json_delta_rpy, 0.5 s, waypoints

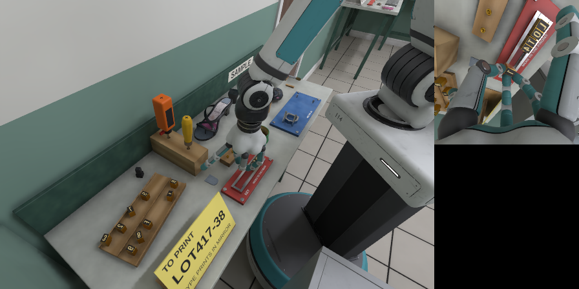R 432 -51 877, 0 0 -100, -27 96 0, 11, tips 0 -16 146, 104 -34 136, 10 15 147, -3 4 145, -108 -36 133. Base. Camera 619 338 1379, -19 -68 -71, -97 23 4

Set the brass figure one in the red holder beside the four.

{"arm": {"position": {"x": -32.8, "y": -7.2, "z": -20.8}, "rotation": {"roll": -0.1, "pitch": 0.1, "yaw": 4.1}, "grip": 0.00, "thumb": {"thumb_x": 0.0, "thumb_y": 2.1, "thumb_z": -1.0}, "index": {"index_x": 0.0, "index_y": -0.1, "index_z": -0.1}, "middle": {"middle_x": -1.4, "middle_y": -3.0, "middle_z": -1.3}, "ring": {"ring_x": 0.6, "ring_y": 0.4, "ring_z": -0.4}, "little": {"little_x": -0.7, "little_y": -0.3, "little_z": -0.5}}, "base": {"forward": 0.1, "left": -0.2, "turn_left": 0.0}}
